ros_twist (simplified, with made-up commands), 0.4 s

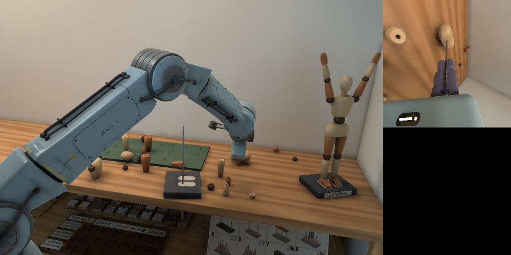R 715 -362 124, 73 1 -69, 69 2 73, 3. Camera -297 -430 541, 91 22 -34, 24 -97 2

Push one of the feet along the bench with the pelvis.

twist: {linear: {x: -0.065, y: -0.013, z: 0.010}, angular: {x: -0.01, y: 0.10, z: -0.04}}
gripper: {position: 0.000}
